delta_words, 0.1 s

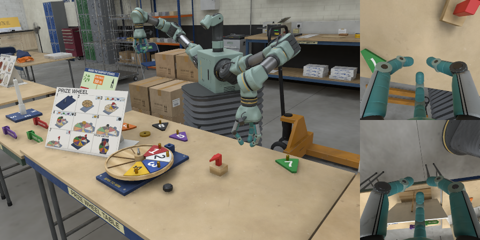R -282 274 2119, 0 100 0, 13 0 -99, 30, tips 0 -23 147, 20 12 147, -20 12 147. L 231 503 1066, -1 100 0, -100 -1 -3, 30, tips 0 23 146, 20 -11 146, -20 -12 146. Base. Camera 1404, -2 35 94, 100 6 0

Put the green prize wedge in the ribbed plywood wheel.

R right 0 open 1t500500500i500500500m500500500 L right 72 down 7 away 1 cw 6 tipright 1t500500500i501500500m500501500 B500500500
